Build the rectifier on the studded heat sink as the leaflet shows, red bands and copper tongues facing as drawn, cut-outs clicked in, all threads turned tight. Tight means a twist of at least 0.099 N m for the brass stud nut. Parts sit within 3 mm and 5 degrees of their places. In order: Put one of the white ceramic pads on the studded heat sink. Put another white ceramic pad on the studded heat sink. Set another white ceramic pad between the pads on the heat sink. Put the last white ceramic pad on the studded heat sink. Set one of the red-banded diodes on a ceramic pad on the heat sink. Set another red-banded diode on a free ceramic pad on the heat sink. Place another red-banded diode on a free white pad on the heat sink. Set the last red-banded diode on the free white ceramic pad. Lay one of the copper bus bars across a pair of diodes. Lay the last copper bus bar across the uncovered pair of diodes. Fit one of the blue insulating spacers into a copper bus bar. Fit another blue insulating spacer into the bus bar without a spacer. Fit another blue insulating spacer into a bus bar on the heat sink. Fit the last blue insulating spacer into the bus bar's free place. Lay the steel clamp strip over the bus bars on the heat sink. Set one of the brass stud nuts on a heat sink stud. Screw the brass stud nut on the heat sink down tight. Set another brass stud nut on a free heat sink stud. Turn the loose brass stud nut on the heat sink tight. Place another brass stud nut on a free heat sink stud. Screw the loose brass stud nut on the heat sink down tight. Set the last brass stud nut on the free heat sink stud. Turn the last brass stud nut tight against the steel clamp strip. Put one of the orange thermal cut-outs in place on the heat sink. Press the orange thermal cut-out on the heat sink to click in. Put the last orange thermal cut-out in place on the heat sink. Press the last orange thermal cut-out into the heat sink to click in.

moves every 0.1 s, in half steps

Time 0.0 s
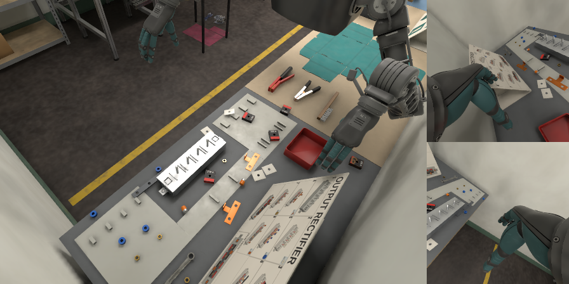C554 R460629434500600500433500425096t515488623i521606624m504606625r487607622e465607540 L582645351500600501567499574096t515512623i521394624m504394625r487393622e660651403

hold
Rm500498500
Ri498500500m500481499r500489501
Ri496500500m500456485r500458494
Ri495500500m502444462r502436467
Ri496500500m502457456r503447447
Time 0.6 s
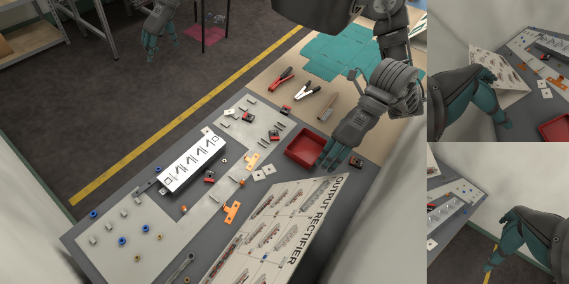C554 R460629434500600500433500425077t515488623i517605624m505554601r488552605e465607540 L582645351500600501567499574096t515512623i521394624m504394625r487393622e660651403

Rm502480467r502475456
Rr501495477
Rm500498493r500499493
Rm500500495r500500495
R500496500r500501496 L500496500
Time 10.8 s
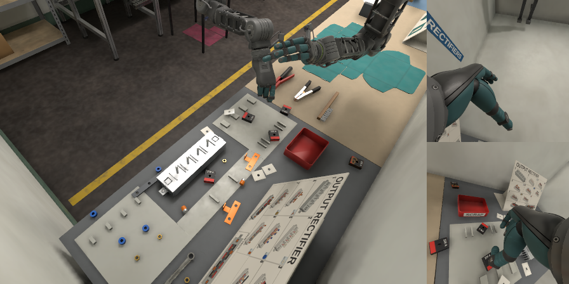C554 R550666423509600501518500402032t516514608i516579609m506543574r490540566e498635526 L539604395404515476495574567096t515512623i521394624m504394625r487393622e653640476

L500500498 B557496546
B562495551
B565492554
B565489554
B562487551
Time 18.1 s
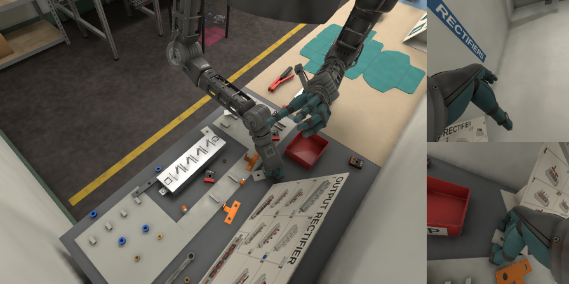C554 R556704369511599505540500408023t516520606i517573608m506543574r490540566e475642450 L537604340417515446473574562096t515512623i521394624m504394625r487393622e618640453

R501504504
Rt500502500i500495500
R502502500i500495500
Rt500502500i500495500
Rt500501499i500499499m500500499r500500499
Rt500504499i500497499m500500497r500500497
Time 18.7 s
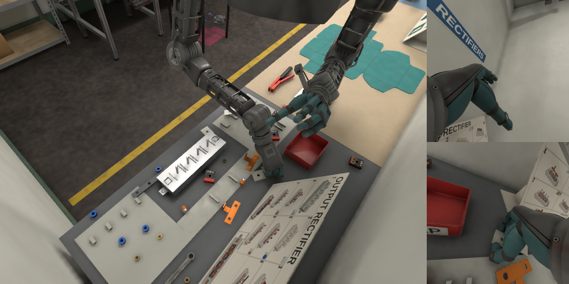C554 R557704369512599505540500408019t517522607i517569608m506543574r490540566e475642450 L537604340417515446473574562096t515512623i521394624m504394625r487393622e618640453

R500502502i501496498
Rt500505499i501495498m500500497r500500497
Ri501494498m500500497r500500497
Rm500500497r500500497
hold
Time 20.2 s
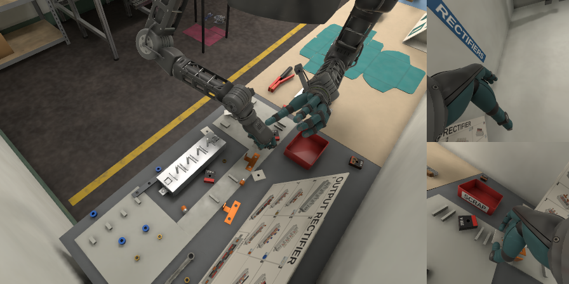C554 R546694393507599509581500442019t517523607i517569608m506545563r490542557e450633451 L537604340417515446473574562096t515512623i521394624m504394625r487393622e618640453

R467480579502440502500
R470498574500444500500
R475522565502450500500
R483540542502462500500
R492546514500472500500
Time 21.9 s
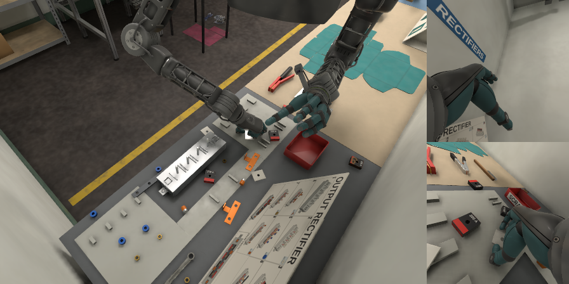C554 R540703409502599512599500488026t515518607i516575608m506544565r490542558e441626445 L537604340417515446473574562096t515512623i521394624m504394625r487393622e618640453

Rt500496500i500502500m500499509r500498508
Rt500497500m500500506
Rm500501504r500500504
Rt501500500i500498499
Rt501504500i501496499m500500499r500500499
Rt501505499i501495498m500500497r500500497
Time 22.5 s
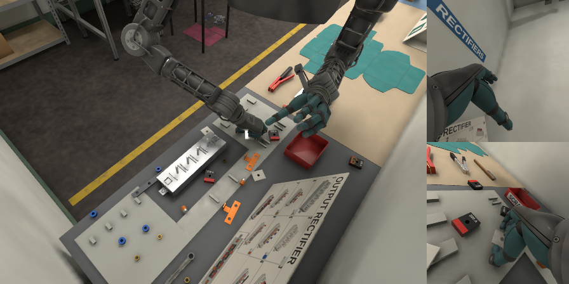C554 R540703409502599512599500488027t516517607i516575607m506544573r490540565e441626445 L537604340417515446473574562096t515512623i521394624m504394625r487393622e618640453

R498500500500502500500t501501500i500501501m500500501r500500501
R500492500500504500500t500499500i499503501
R500484500500510500500
R500486500500524500500
R498490500500538500500t499496502i499504501
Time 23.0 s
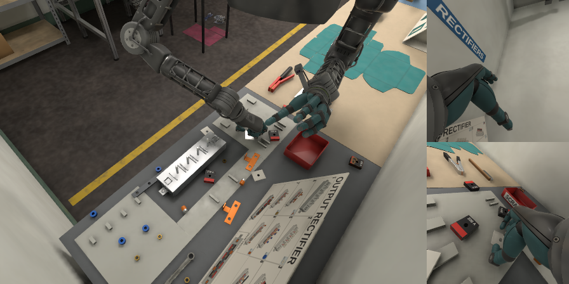C554 R539701409502599512598500479026t516519606i516576608m506544574r490540566e440626448 L537604340417515446473574562096t515512623i521394624m504394625r487393622e618640453

R498494500500550500500
R498494500500558500500
R498494500498562500500i500501500
R498494500498562500500
R498494500500562500500
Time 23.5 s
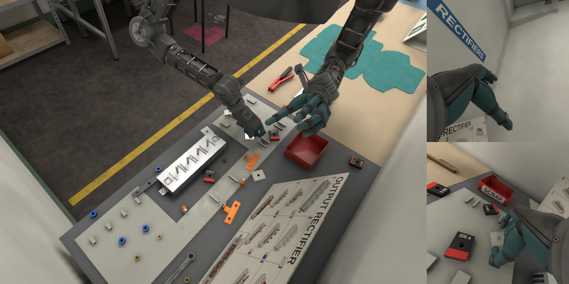C554 R539699409508599509574500433031t515515608i516579609m506544574r490540566e443631468 L537604340417515446473574562096t515512623i521394624m504394625r487393622e618640453

R500494500500564500500
R500496500498564500500
R500496500498562500500
R498494498498562502500e574512572
R498494498500560502500
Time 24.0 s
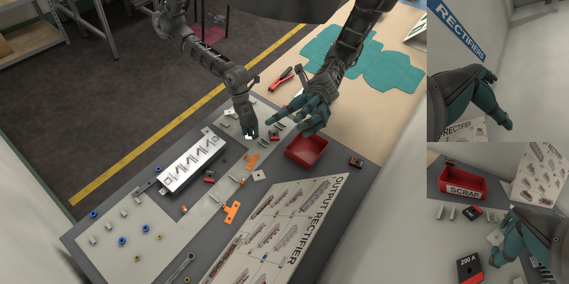C554 R539698408512599503524500403031t515515608i516579609m506544574r490540566e460635491 L537604340417515446473574562096t515512623i521394624m504394625r487393622e618640453

R500494498500552500500
R500496500498542500500
R500496498498530502500
R500498498500520502500
R499504496500510500500
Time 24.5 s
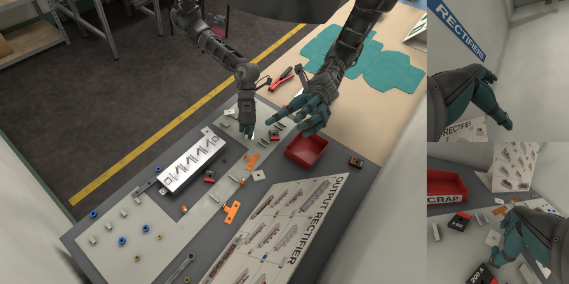C554 R538696407512599499489500401031t515515608i516579609m506544574r490540566e474636500 L537604340417515446473574562096t515512623i521394624m504394625r487393622e618640453

R500508498
R500506498
hold
hold
hold
hold
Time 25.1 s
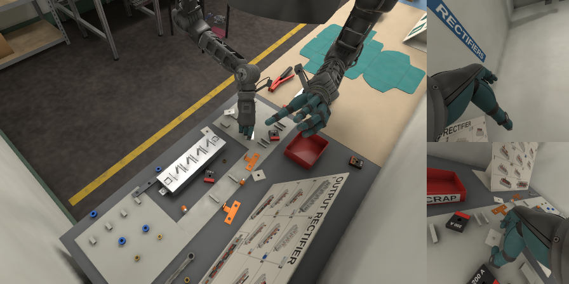C554 R538698407512599498488500401031t515515608i516579609m506544574r490540566e475636500 L537604340417515446473574562096t515512623i521394624m504394625r487393622e618640453

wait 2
R500504500
R502510498500498500500
R501516494500496500500
R501520494500496500500
R501520496
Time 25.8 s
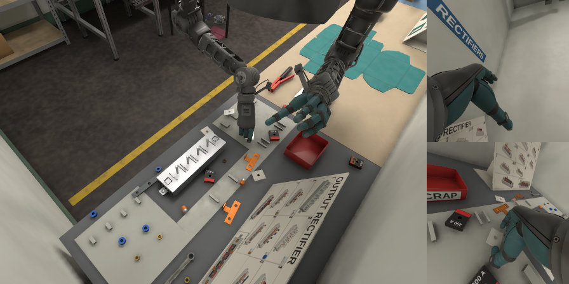C554 R539701406512599499490500400031t515515608i516579609m506544574r490540566e475637498 L537604340417515446473574562096t515512623i521394624m504394625r487393622e618640453

R500518500500498500500
R500512500
hold
Rt501504499i501495499
R498502500
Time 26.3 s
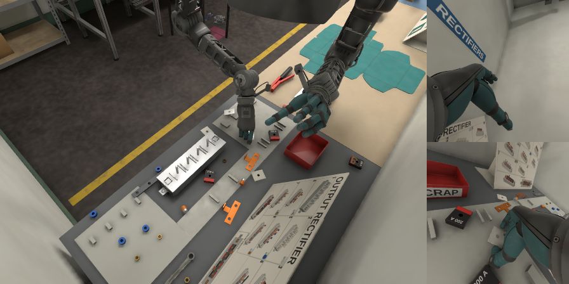C554 R539703406512599499491500400030t516516607i516578609m506544574r490540566e475637498 L537604340417515446473574562096t515512623i521394624m504394625r487393622e618640453

Rt501504499
Rt501505500i501495500
Ri500495500
Rt500501500i500499500
Ri500498499r500500499
Rt500504498i501495498m500500497r500500497
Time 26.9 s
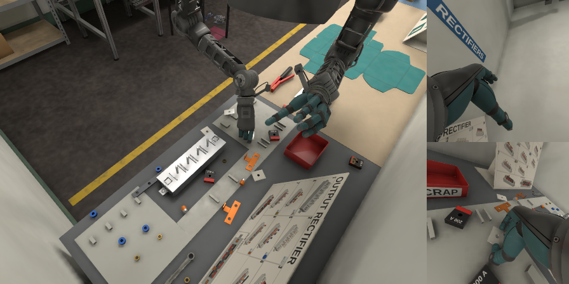C554 R539703406512599499491500400024t517519607i517573608m506544574r490540566e475637498 L537604340417515446473574562096t515512623i521394624m504394625r487393622e618640453

R500502500
Rm500500497r500500497
R502502500m500500497r500500497
Rm500500497
Rm500500497r500500497
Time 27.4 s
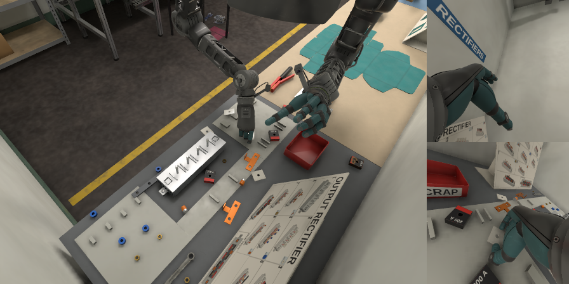C554 R539703406512599499491500400024t517519607i517573608m506544569r490540561e475637498 L537604340417515446473574562096t515512623i521394624m504394625r487393622e618640453

hold
Rm500500497r500501497
hold
hold
R500492500m500500497r500501498
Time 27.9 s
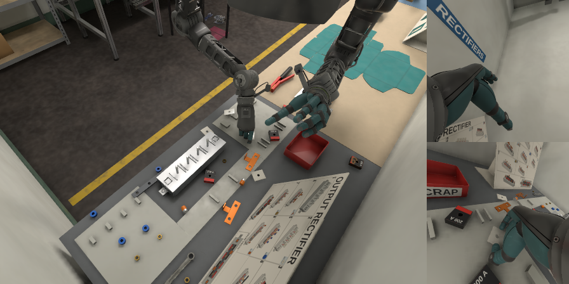C554 R539703406512599499491500400024t517519607i517573608m506544565r490541558e475637498 L537604340417515446473574562096t515512623i521394624m504394625r487393622e618640453

R496482499500496500500
R482472491500490500500
R466466482500482500500t500505499m500501499r500501499
R446462473500468500500
R433458465500458500500
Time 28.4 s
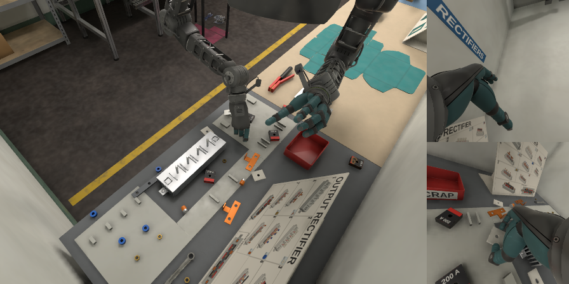C554 R530695402512599501510500400025t517519607i517573608m506545563r490543556e463636494 L538604340417515446473574562096t515512623i521394624m504394625r487393622e618640453

R422454461500450500500
R422452459502444500500
R422450459502442500500
R422450461502444498500
R422454463502450498500
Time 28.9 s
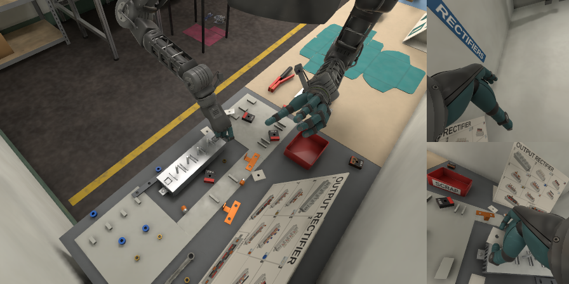C554 R509682392510599507557500418025t517519607i517573608m506545563r490543555e431620474 L537604340417515446473574562096t515512623i521394624m504394625r487393622e618640453

R429460466500456500500
R444474471500468500500
R460490479502478498500
R480502489502486498500
R491510497
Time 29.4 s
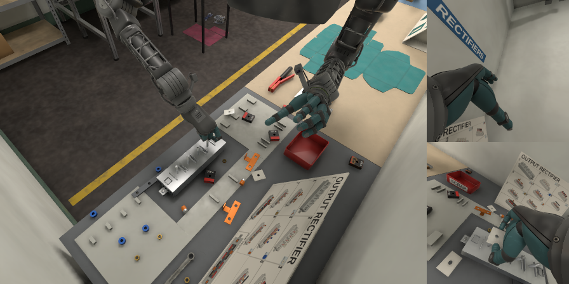C554 R498678386508599509575500433025t517519607i517573608m506545563r490543555e421609465 L537604340417515446473574562096t515512623i521394624m504394625r487393622e618640453

R498514500500498500500
R500514500
R502508500
hold
R500500500
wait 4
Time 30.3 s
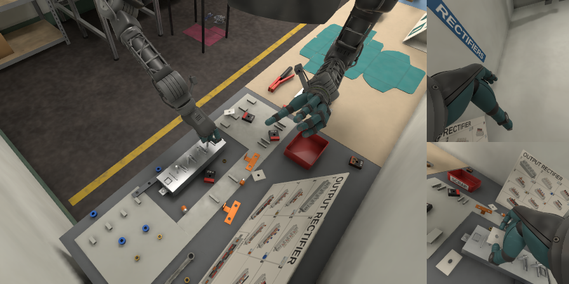C554 R497680386508599509575500434025t517519607i517573608m506545563r490543555e422609465 L537604340417515446473574562096t515512623i521394624m504394625r487393622e618640453

R499508496500498500500
R501516494
R501516496
R502514500
R500514500
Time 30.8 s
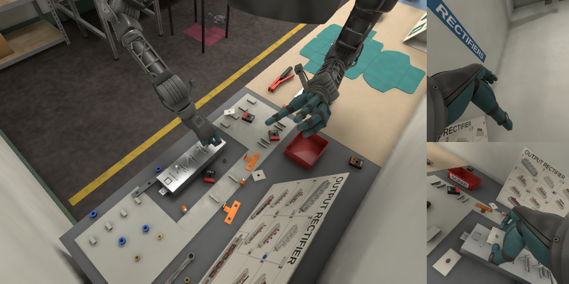C554 R498683385508599509575500434025t517519607i517573608m506545563r490543555e423611464 L537604340417515446473574562096t515512623i521394624m504394625r487393622e618640453

R500518500
R500526500
R500534500
R500534500
R500532500
